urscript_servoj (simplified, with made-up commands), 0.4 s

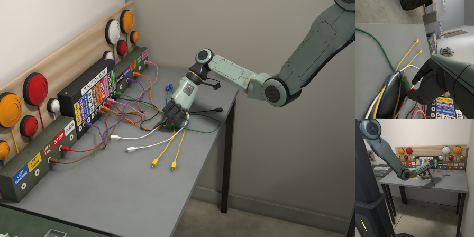R joints 28 22 73 50 -92 -136, 646 -104 44, 58 9 -81, -16 99 0, 7, tips 20 37 149, 21 75 150, 8 52 89, -13 49 80. Torso joints 761. Base. Camera 141 1116 880, 31 -79 -54, -93 -35 -1
servoj([0.4811, 0.3767, 1.2752, 0.8709, -1.6051, -2.3709])
rq_move(239)
set_thumb([0.020, 0.037, 0.149])
set_index([0.021, 0.075, 0.150])
set_middle([0.008, 0.052, 0.089])
set_ring([-0.013, 0.049, 0.080])
set_torso([0.761])
set_base([0.000, 0.000, 0.0000])

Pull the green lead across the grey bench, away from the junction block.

servoj([0.4761, 0.3886, 1.1885, 0.8648, -1.5544, -2.4335])
set_index([0.020, 0.075, 0.151])
set_ring([-0.013, 0.048, 0.079])
set_base([0.000, 0.000, 0.0001])
